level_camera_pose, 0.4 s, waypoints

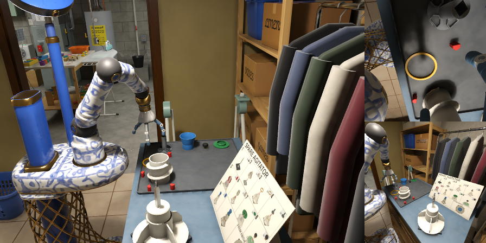R -191 670 1371, 10 99 -7, 84 -12 -53, 142, tips 0 -111 126, 63 36 147, -63 36 147. Base. Camera 803, -2 39 92, 100 4 0
R452667593510599493584488447142t500500500i500500500m500500500 B500500500

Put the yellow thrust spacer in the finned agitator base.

R452667593510599493583488446142t500499500m500500499 B458447499
